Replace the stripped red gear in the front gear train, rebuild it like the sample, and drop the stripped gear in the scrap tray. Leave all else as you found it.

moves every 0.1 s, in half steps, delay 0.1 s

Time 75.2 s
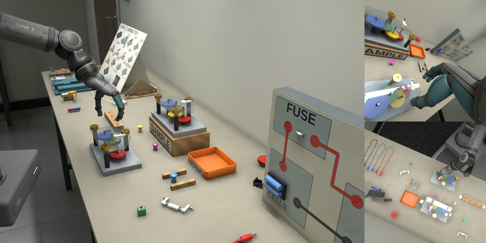C523 R448592476499600500588501453048t513508605i518569606m503570605e356523447

R518532484500578500500t500505499i500497499
R517538486500576500500t500499500i500497500m500498500
R512536490500562500500t500503500i500495500m500495500
R506532492500544500500t500503500
R499520496500524500500t500504500
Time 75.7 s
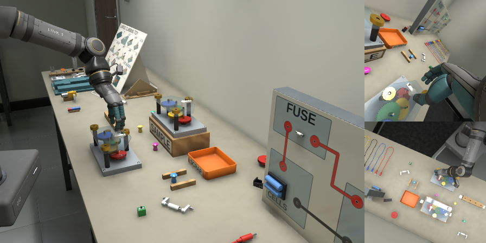C523 R452598473500600500551500414034t513515604i518561605m503562605e373525452

R497512497t500506499i500496499m500498499
Rt500501500i500500499m500499500
Rt500503500i500498500m500499500
Rt500500501i500502501m500501501
R497502497m500501500
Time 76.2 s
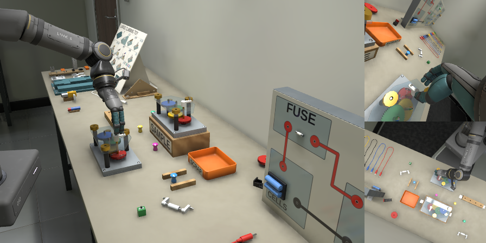C523 R452601473499600500541500409025t513520604i518558605m504558605e376526453

R495512497t500499500
R493524498
R493532498
R493532498
R494524500
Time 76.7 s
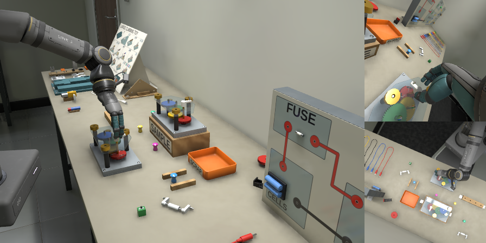C523 R452604473499600500541500409027t513519604i518559606m504559605e377526454

R494518500
hold
hold
R497502497
Rt500503500i500496500m500497500
Rt500505500i500494500m500495500
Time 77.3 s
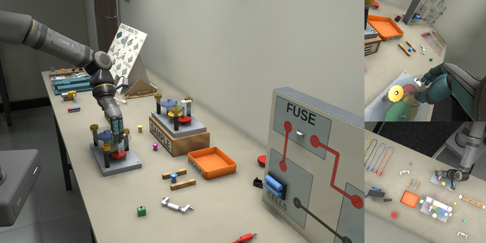C523 R451607473499600500541500409027t513519604i518559606m504559605e378527454

Ri500493500
Rt500504500i500493499m500495500
Rt500504500i500493499m500495500
Ri500494500m500495500
Rt500504500m500495500
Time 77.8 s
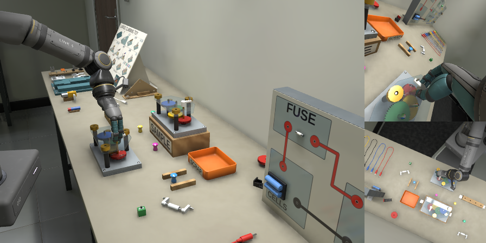C523 R451607473499600500541500409013t513525604i518549605m504552605e378526454

Rt500499500i500501500m500495500
Rm500495500
Rm500495500
Rt500505499i500496499m500499499
Rt500510498i500492498m500498498
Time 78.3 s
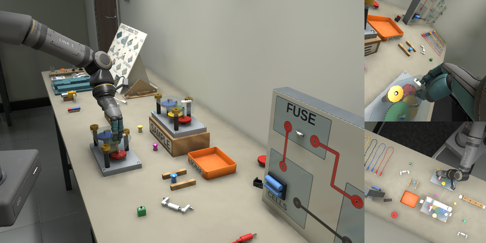C523 R451607473499600500541500409011t513524605i518550605m503546606e378526454

hold
R497496497t501510497i499493498m500497498
R497490497t501511496i499492497m500496498
R497480497t501512496
R497472497t501514496i499490496
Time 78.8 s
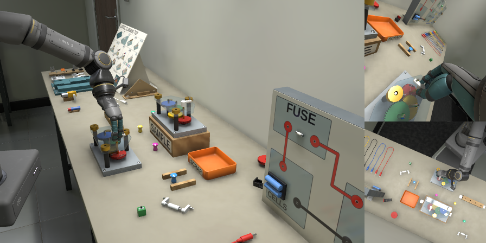C523 R451607473499600500541500409007t513527604i518548606m503546605e378526454

R497468497t500511497i499491497
R497470497
R497478497
hold
hold
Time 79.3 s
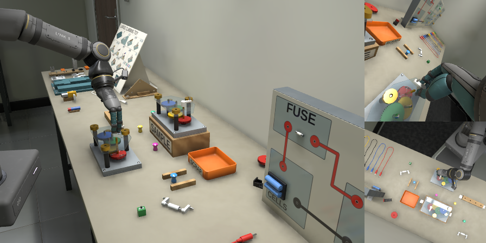C523 R451600473499600500541500409007t512527604i518547606m503546605e375526453

hold
R516500497500488500500
R537500494502474499500t501509497i499493497m501498499
R562508492502462499500i499494497
R579520490502458499500t501508498
R589538489499456498500i500494498m500498500
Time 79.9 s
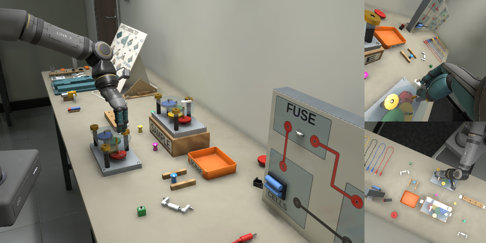C523 R456600473500600500551500414007t512527604i517547605m503547605e376526453

R593556488499454498500t501509498
R583578489500456500500t502510497i500493498
R570596489502460499500m500497498
R547600494502470499500
R527592495502480499500
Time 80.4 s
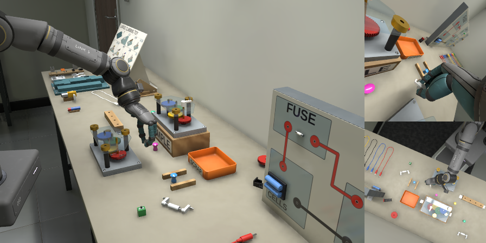C523 R475612471499600499576500434007t513527604i518548606m503547606e388531454

R509570498
R500548497
R497526497502498499500t501505499i499494498m500499500
hold
hold
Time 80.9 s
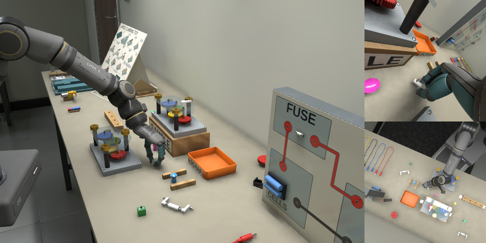C523 R478626471499600500581500441007t513527604i518548606m503547605e395535455

Rt501507498
Rt501508498
Rt501507498i500495498
Rt500502500i500498500
Rt500499500i500501500m500501500
Rt500498500i500501500m500502500
Rt500498500i500502500m500503500
Rt500497500i500503500m500503500
Rt500495500i500508500m500507500
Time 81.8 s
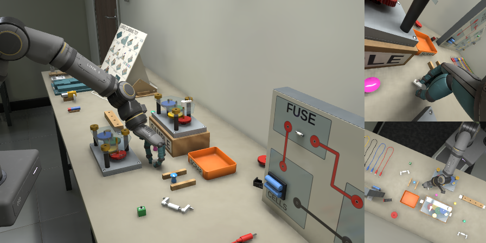C523 R478627471500600500581500442012t513524605i518549606m503549605e395535455

Rt500494500i500513499m500510500
Ri499513499
Rt500499499i499508499
Rt500500499i500501500
Rt500501500i500497501
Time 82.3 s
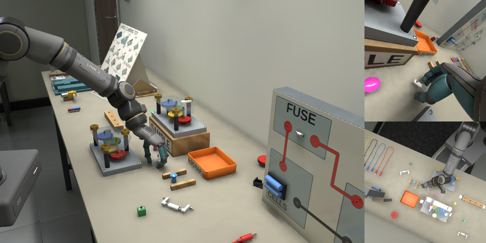C523 R478627471500600500581500442029t513519604i517562604m503559605e395535455

R497496497
R497480497
R496456498t500496500i500503500m500504500
R488424495500496500500t500495500i500504500
R474400491500492500500
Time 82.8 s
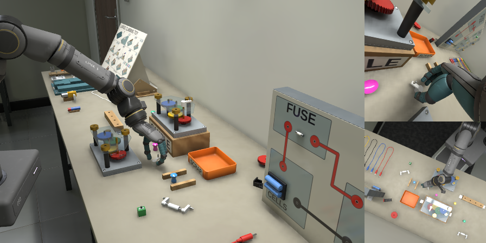C523 R478622471500600500581500442030t512518604i518561606m503561605e394534454

R449392484500488500500
R424398479500484500500
R399418471500480500500
R385440468500476500500
R376470464500476500500
